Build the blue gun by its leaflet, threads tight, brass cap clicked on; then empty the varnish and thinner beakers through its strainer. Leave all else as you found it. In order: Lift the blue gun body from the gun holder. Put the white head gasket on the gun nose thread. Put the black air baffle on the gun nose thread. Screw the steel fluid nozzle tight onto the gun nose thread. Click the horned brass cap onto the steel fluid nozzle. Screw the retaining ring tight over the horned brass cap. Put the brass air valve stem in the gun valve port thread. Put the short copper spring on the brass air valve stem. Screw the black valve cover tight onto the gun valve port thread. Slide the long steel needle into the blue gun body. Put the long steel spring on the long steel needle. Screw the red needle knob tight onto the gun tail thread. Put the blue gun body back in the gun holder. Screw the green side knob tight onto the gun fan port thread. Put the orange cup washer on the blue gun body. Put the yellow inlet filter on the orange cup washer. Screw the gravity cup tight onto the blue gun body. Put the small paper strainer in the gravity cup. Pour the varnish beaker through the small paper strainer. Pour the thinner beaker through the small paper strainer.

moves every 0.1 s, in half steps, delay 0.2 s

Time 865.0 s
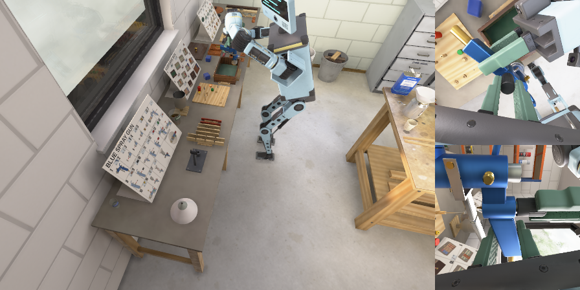C553 R515743665474494404524403500029e592762761 L527738669501600501595499532020e537689592

L499500498500606500500
L499500498500608500500e493518499
L499500498501606502500
L499500498500606500500
L499502498500606500500e494518501
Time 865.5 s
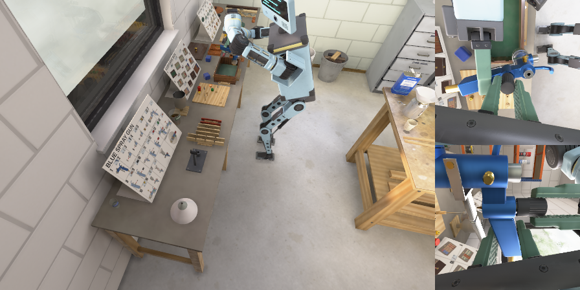C553 R515743665474494404524403500029e592762762 L528738669501600501577500436020e535694592

L499502498500606500500
L499500498500608500500e497510504
L499502498500608500500
L499500498501586502500
L500500500501544502500
